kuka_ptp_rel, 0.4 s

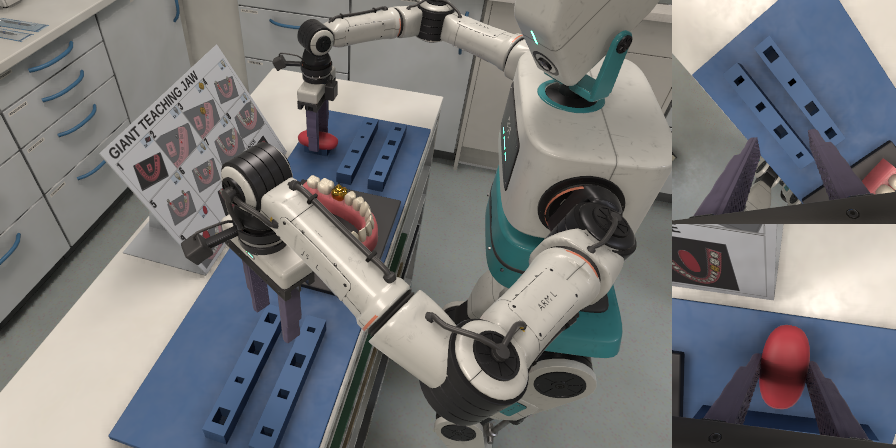R joints 92 40 -88 82 90 -94 -131, 537 -243 46, 0 -1 -100, -14 -99 1, 54. L joints 107 60 -85 89 99 -110 -96, 464 371 176, 0 0 -100, 80 -60 0, 60. Torso joints 353. Base. Camera 298 786 799, 13 -70 -70, -98 -19 0

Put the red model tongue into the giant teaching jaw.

R: PTP_REL {A1 1.84, A2 -0.29, A3 1.15, A4 -0.39, A5 1.03, A6 -2.51, A7 0.02}
R: GRIP(43.7)
L: PTP_REL {A1 0.00, A2 0.05, A3 0.01, A4 0.05, A5 0.00, A6 0.01, A7 0.00}
